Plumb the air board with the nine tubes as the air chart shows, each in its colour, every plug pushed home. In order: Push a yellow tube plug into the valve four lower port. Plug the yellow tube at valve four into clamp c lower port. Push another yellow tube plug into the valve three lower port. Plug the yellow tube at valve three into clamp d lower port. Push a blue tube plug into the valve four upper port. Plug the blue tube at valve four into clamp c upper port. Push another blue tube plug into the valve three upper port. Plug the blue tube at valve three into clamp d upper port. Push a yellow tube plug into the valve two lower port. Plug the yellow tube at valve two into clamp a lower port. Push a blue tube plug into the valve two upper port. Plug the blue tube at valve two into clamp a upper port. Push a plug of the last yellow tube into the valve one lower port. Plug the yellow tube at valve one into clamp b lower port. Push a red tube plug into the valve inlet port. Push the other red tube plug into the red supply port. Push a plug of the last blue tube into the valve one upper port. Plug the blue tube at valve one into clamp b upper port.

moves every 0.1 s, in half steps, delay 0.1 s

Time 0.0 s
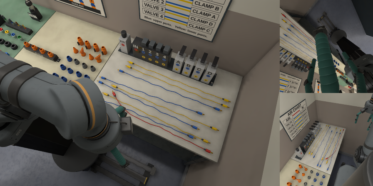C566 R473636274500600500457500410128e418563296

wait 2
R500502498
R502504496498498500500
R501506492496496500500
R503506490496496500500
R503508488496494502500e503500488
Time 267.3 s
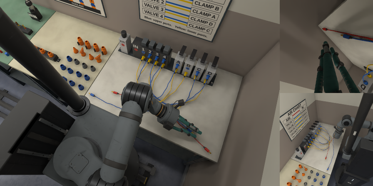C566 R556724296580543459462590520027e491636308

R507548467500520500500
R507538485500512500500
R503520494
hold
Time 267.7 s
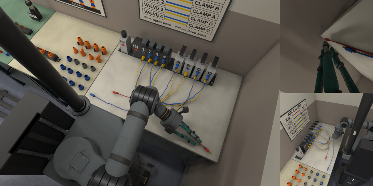C566 R558734290574542448466591524027e496646310

hold
hold
hold
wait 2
R517504490
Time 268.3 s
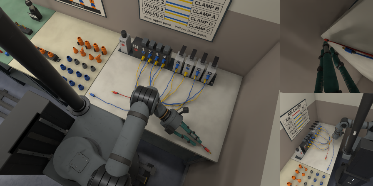C566 R558734289574542448466591524027e497647309

R534508479
R547514468
R551518465
R540520470
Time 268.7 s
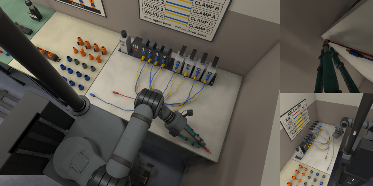C566 R564735286574542448466591524027e501648306

R523520482
R509516493500498500500
R502512498500498500473
R500508500
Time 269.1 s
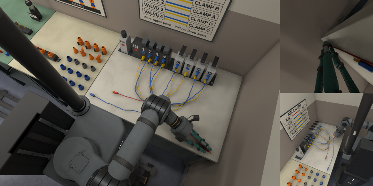C566 R570740281574542448465591524027e506653303

R500510500
hold
hold
hold
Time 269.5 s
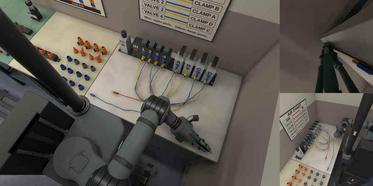C566 R571740281575542448466591524018e506654303

hold
hold
hold
hold
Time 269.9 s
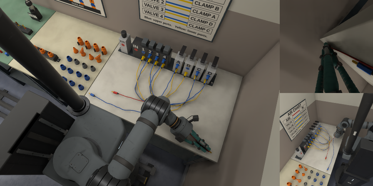C566 R571740281575542448466591524017e506654303

hold
hold
hold
hold
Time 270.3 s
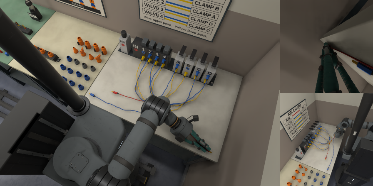C566 R571740281575542448466591524017e506654303

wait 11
R496488502500496502500
R495466512500490502500
R497446532500482502500
R499442556500476500500
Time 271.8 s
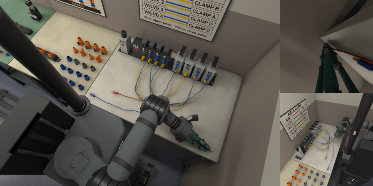C566 R570737282576542451464591522015e505650302

R499452578500470500500
R496464591498468500500
R494472597500464500500
R493476599500464500500
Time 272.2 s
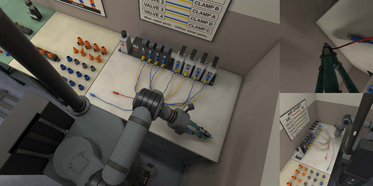C566 R569727298585543469460590514015e499639304

R492476597500464500500
R490476597500462500500
R490476593500462500500
R488476591500462500500
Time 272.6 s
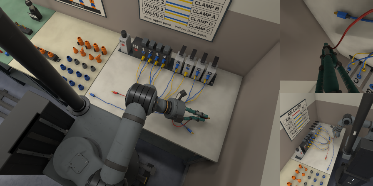C566 R567721319590543493458590502015e494634306

R482476590502462500500
R478478590502462500500
R470480591500464500500
R462480592500464500500
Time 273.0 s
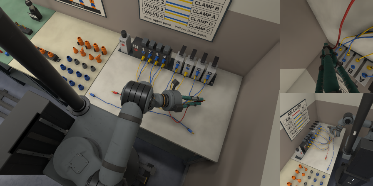C566 R563716339589542518459591491015e491630306

R452484593500462502500
R442486589500462502500
R433488584500466500500
R427492583500468500500
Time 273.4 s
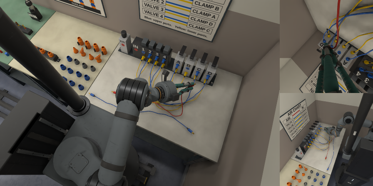C566 R552713359581543541462590480015e487626307

R423496579500470500500
R420498573500472500500
R416500570500474500500
R413502566500476502500
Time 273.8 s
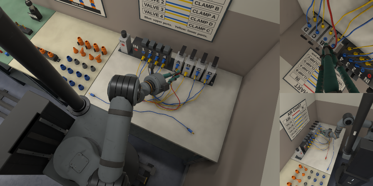C566 R535711375570542558468591472015e481625310

R411504564500478502500
R413506560500478500500
R409504560500478500500
R409504558500478500500
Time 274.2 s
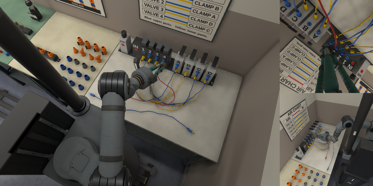C566 R516712389559543569473590467015e473626314

R407504556500476500500
R406504554500476502500
R404504552500478502500
R406506550500478500500
